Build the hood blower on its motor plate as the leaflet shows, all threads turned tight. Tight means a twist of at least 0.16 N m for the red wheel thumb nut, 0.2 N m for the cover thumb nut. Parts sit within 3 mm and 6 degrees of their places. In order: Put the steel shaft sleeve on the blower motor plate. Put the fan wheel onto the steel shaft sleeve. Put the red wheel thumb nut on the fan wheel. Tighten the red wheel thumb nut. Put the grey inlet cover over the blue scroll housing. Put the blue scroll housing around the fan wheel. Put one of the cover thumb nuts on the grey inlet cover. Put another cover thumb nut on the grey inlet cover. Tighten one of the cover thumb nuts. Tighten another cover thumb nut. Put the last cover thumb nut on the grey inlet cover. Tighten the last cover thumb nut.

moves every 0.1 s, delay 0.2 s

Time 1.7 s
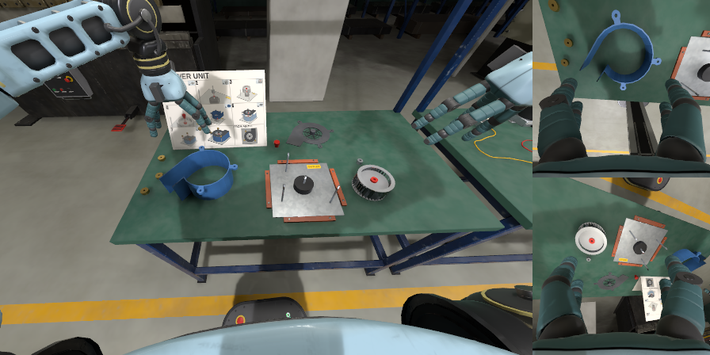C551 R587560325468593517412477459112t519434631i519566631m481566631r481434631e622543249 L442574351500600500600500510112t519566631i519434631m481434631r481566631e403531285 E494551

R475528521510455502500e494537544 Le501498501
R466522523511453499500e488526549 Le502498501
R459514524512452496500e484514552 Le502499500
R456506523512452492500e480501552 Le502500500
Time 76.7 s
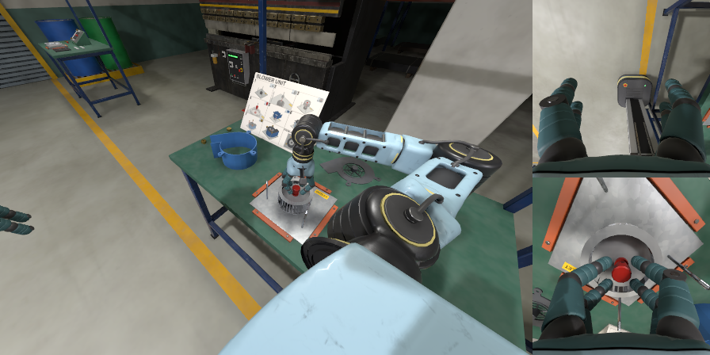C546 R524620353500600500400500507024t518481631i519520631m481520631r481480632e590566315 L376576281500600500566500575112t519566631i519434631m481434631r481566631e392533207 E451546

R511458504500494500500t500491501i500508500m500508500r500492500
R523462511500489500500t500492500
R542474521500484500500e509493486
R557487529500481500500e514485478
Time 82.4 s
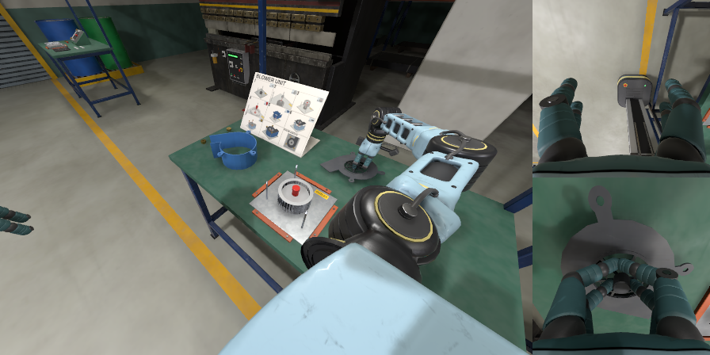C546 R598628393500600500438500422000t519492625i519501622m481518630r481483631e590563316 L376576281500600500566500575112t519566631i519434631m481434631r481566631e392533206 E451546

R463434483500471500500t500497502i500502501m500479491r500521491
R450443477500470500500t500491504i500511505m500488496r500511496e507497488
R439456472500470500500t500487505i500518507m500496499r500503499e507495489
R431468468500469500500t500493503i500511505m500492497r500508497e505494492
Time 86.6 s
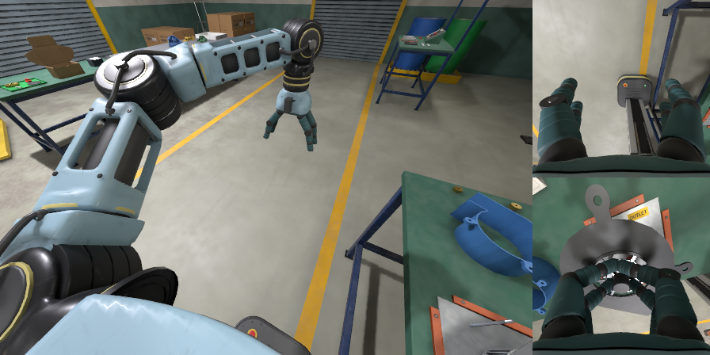C546 R632597234500600500426500433000t518491623i519501619m481517631r481483630e603557164 L514576361500600500589500454112t519566631i519434631m481434631r481566631e446533327 E527546

Rt500485506i500520509m500496499r500505499 B508508473
Rt500500501i500501502m500479491r500522491 B510509467
Rt500518490i500478486m500463477r500538476 B512511460
Rt500528484i500464474m500455467r500546466 B513513454
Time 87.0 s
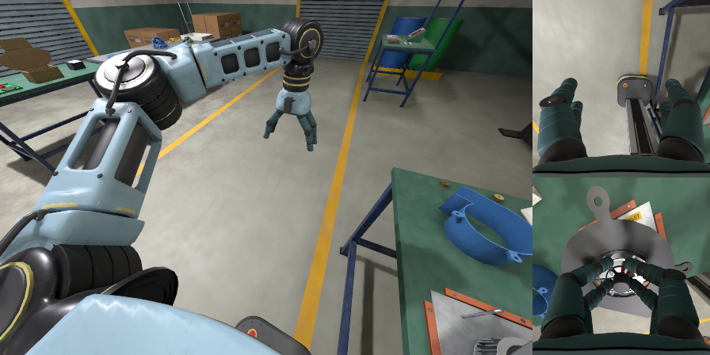C546 R632597234500600500426500433018t518481629i519514626m481518631r481481631e604557165 L514576361500600500589500454112t519566631i519434631m481434631r481566631e445533326 E527546

Rt500522487i500471478 B515515449
Rt500515492i500479486r500544467 B517516444
Rt500516492i500480487 B519517439
B493493523
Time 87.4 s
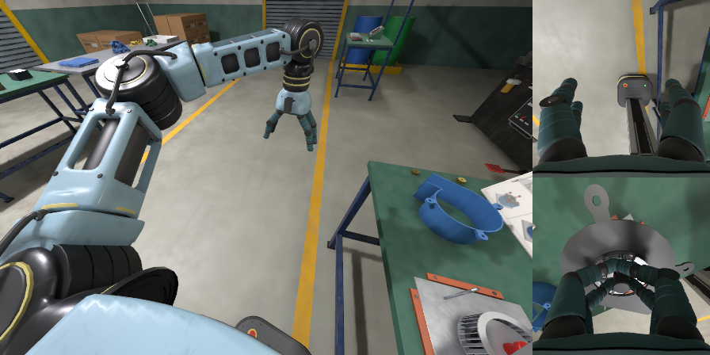C545 R632597234500600500426500433000t518492624i519501620m481517631r481483631e605557166 L514576361500600500589500454112t519566631i519434631m481434631r481566631e445533325 E527546

Rt500517491i500479486
R495498490
Ri500479485
Rt500516490i500480484
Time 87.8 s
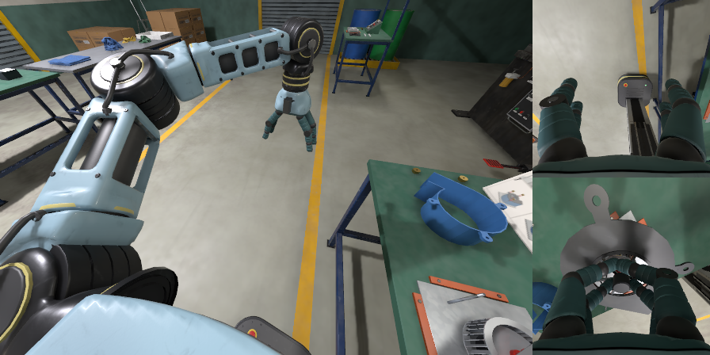C546 R631596232500600500426500433000t518492625i519500621m481517631r481483631e601557160 L514576359500600499589500454112t519566631i519434631m481434631r481566631e446533325 E527546

hold
Rt500515490i500481484
Ri500482484
Rt500514490i500483484
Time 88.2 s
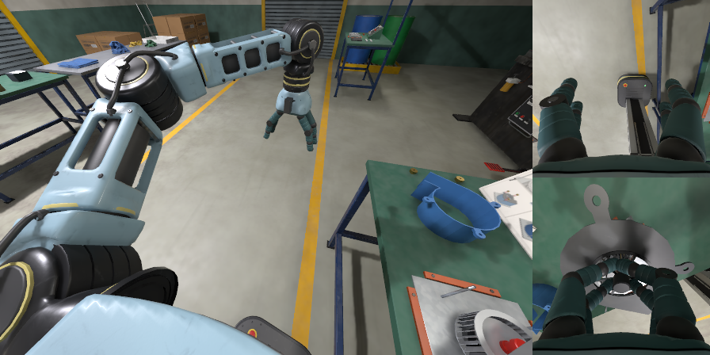C546 R631597234500600500426499433000t518491625i519500621m481517631r481483631e602557164 L514576361499600499589500454112t519566631i519434631m481434631r481566631e445533326 E527546

Rt500513491i500484485
R501501500i500485485 L501500500 B500499500
Rt500512492i500486486
Rt500511492i500486487
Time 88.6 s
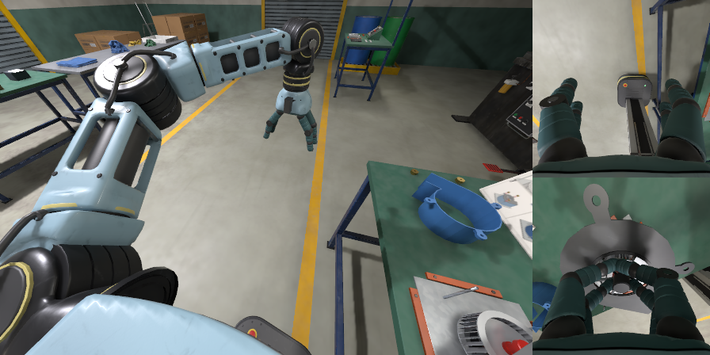C545 R632597234500600500426500433000t518491624i519500619m481517631r481483631e604557165 L514576361500600500589500454112t519566631i519434631m481434631r481566631e447533328 E527546

Rt500510493i500487488
L496499498
Rt500508496i500490492m500459472r500541471
Rt500503500i500496498m500465480r500535479
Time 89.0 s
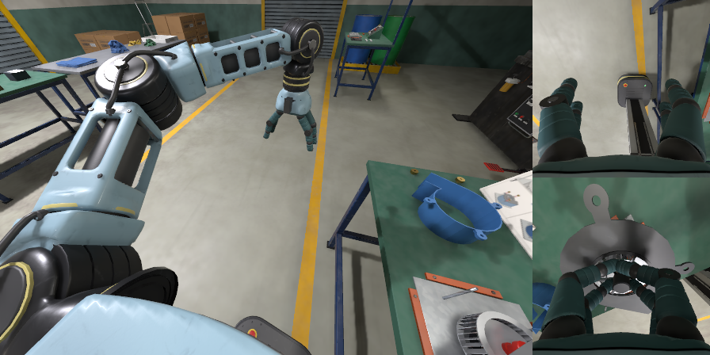C546 R632597234500600500426500433000t518491623i519500618m481517631r481483631e603557164 L514576361500600500589500454112t519566631i519434631m481434631r481566631e446533327 E527546

Rt500498503i500503503m500473487r500527487
Rt500492505i500510506m500482492r500518492
Rt500487506i500518509m500492497r500509497
Rt500492504i500511507m500488496r500512496
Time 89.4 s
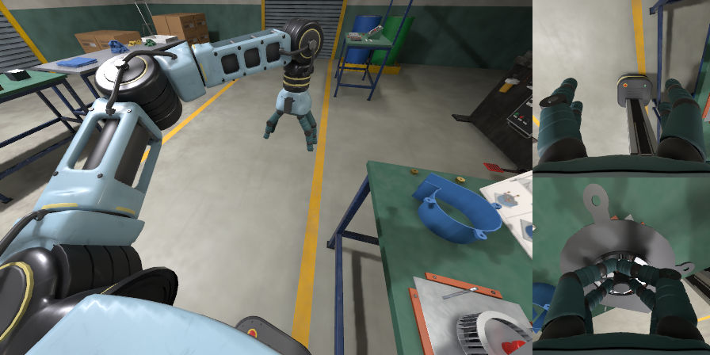C546 R632597234500600500426500433000t518490625i519502620m481518631r481482631e603557164 L514576361500600500589500454112t519566631i519434631m481434631r481566631e446533327 E527546

Rt500510496i500488495m500470485r500530485 B500501499
Rt500526486i500467477m500456470r500544469 B502502494
R498498500t500526485i500466475m500455467r500545466 B504504487
Rt500516490i500478483m500456467 B506506479
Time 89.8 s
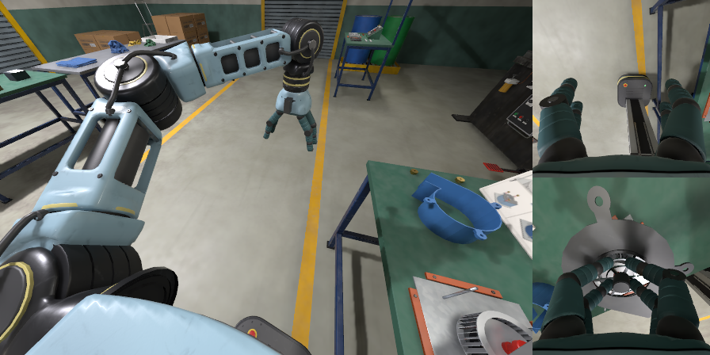C546 R632597234500600500426500433005t518487627i519508624m481518631r481482631e603557165 L514576361500600500589500454112t519566631i519434631m481434631r481566631e446533327 E527546

Rt500516491i500480486 B508508472
R498499500i500480487r500544467 B500500500
Rt500517491i500479487
Ri500479486
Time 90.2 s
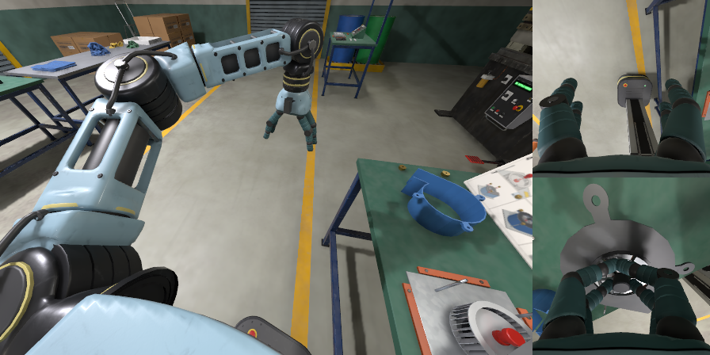C546 R632597234500600500426500433000t518492625i519501620m481517631r481483631e604557165 L514576361500600500589500454112t519566631i519434631m481434631r481566631e446533326 E527546

Ri500478485
Ri500479484
Rt501517490i500480484
Rt501516490
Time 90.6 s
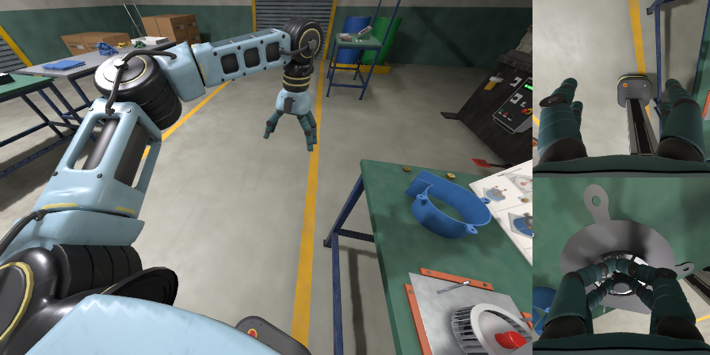C545 R632597234500600500426500433000t518491626i519500622m481517631r481483631e603557165 L514576361500600500589500454112t519566631i519434631m481434631r481566631e446533328 E527546

Ri500481484
Rt500515490i500482484
Ri500483484
Rt500514490i500484484
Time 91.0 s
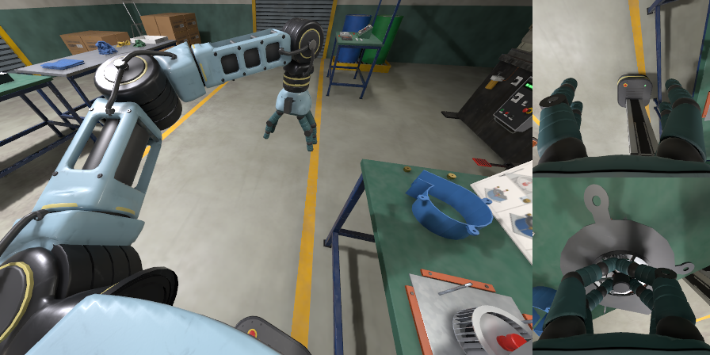C546 R632597234500600500426500433000t519491626i519500621m481517631r481483631e603557164 L514576361500600500589500454112t519566631i519434631m481434631r481566631e447533327 E527546

Rt500513491i500485485
Rt500512491i500485486
R498499499t500511492i500486487
Ri500487488
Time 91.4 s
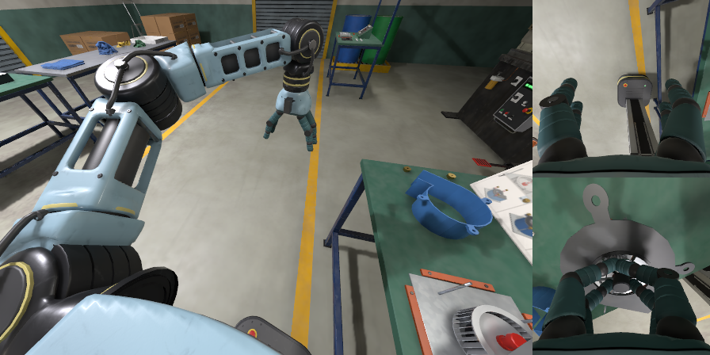C546 R632597234500600500426500433000t519491624i519500619m481517631r481483631e603557164 L514576361500600500589500454112t519566631i519434631m481434631r481566631e446533327 E527546

Rt500511493
Rt500508496i500491492m500460472r500541472
Rt500502500i500497498m500466480r500534480
Rt500497503i500504503m500474487r500527487
Rt500492505i500511507m500483493r500518493
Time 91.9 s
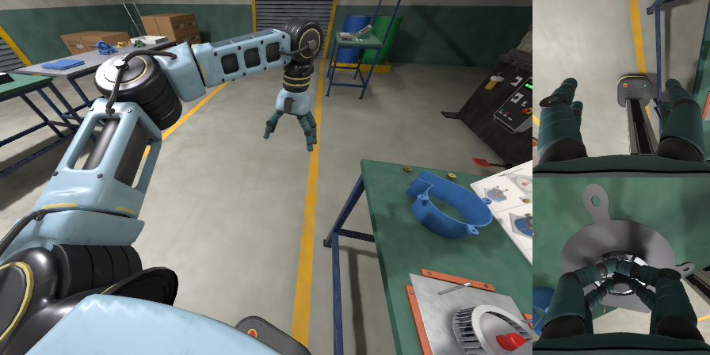C546 R632597234500600500426500433000t519491623i519501618m481517631r481483631e603557164 L514576361500600500589500454112t519566631i519434631m481434631r481566631e446533327 E527546

Rt500487506i500518509m500493497r500508497
Rt500493504i500511506m500489496r500512495
Rt500510496i500487494m500470485r500530484 B500500499
Rt500526485i500467477m500456469r500544468 B502502494
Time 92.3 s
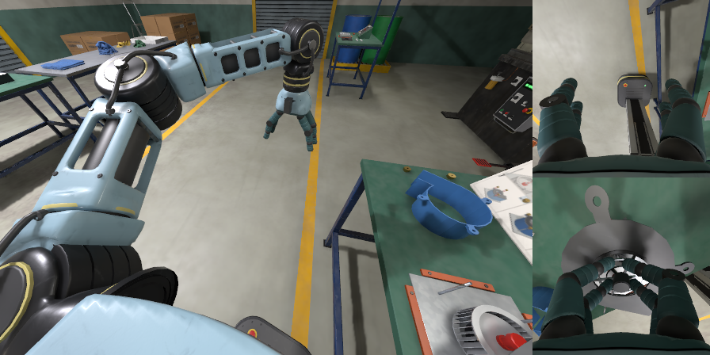C546 R632597234500600500426500433018t519481629i519514626m481519631r481481631e603557164 L514576361500600500589500454112t519566631i519434631m481434631r481566631e446533327 E527546

Rt500527485i500466476m500455467r500545467 B504504486
Rt499515492i500482489m500458472r500540472 B506506478
Rt499516491i500481488m500455467r500543467 B508509471
Rt499517491 B499499504
